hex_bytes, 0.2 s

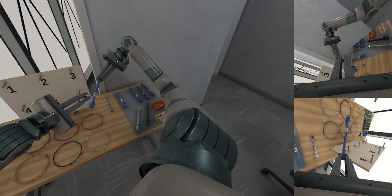R -271 384 650, -70 69 -18, -65 -72 -24, 13. L -258 336 419, 30 20 93, 55 76 -34, 8. Camera 626, 0 63 78, 100 0 0

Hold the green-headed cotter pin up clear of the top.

7296FD78D9366E9738FAC7B989C8A96E779C89BFFC
